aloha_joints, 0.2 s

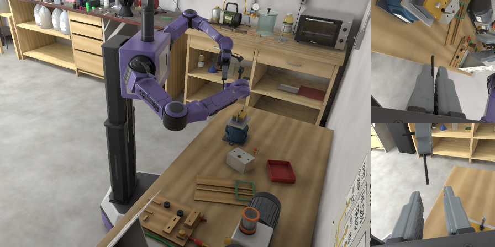R joints 71 47 109 100 116 69 -84, 475 -14 293, -19 90 -40, 98 21 0, 29. L joints 137 67 40 123 134 50 14, 437 129 283, 7 -77 -63, 5 -63 78, 8. Torso joints 788. Base. Camera 451 -1417 934, -11 84 -53, 98 17 6
[2.397, 1.175, 0.699, 2.138, 2.333, 0.867, 0.236, 0.09, 1.237, 0.816, 1.907, 1.745, 2.026, 1.209, -1.472, 0.31, 0.788, 0.000, 0.000, 0.000]

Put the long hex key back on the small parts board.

[2.479, 1.297, 0.616, 2.234, 2.255, 0.764, 0.422, 0.00, 1.276, 0.697, 1.865, 1.761, 1.973, 1.140, -1.356, 0.31, 0.788, 0.000, 0.000, 0.000]
